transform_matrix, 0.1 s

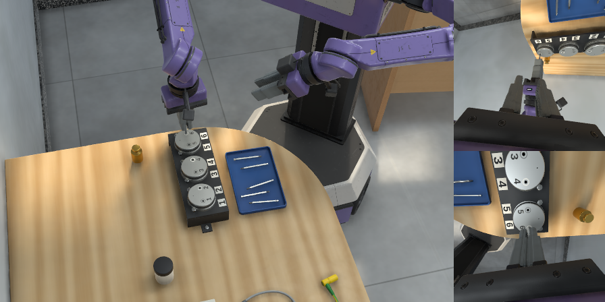R 583 -133 103, 0 0 -100, 74 -67 0, 4. L 502 18 224, 20 -74 -64, 97 26 0, 25. Camera 1433 407 1323, -54 -27 -80, -47 88 2
right matrix: 0.673 0.740 -0.003 0.583 0.740 -0.673 -0.001 -0.133 -0.003 -0.002 -1.000 0.103; gripper: 0.004
left matrix: -0.170 0.965 0.198 0.502 0.620 0.261 -0.740 0.018 -0.766 -0.003 -0.643 0.224; gripper: 0.025

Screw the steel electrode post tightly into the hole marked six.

right matrix: 0.967 0.254 -0.004 0.583 0.254 -0.967 0.001 -0.133 -0.004 -0.002 -1.000 0.103; gripper: 0.000
left matrix: -0.171 0.965 0.198 0.502 0.619 0.261 -0.740 0.019 -0.766 -0.004 -0.642 0.224
